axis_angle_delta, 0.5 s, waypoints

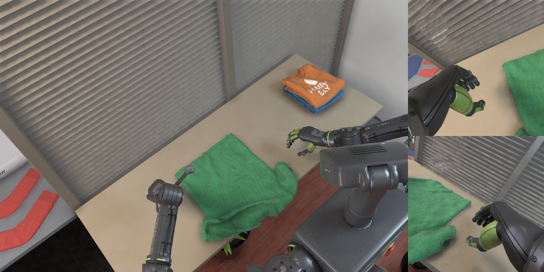R 394 -228 84, 34 32 -88, 89 18 41, 36, tips 15 21 125, 21 72 125, 4 73 125, -12 73 122, -27 75 109. L 529 261 139, 0 -17 -99, -98 -18 3, 36, tips 15 -21 124, 21 -73 125, 4 -73 125, -13 -73 122, -28 -75 109. Base. Camera -114 456 1290, 53 -31 -79, -63 -77 -12

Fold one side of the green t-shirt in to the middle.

right position: 0.2 0.3 0.0; rotation: -0.54 0.83 0.13 0.2; gripper: 3.6; thumb: 0.0 0.0 0.0; index: 0.0 -0.1 0.0; middle: 0.0 0.0 0.0; ring: 0.0 0.0 0.0; little: 0.0 0.0 0.0
left position: 0.0 0.1 -0.1; rotation: -0.23 0.84 -0.50 0.1; gripper: 3.6; thumb: 0.0 0.0 0.0; index: 0.0 0.0 0.0; middle: 0.0 0.1 0.0; ring: 0.0 0.0 0.0; little: 0.0 0.0 0.0
base: 6.4 1.8 0.2
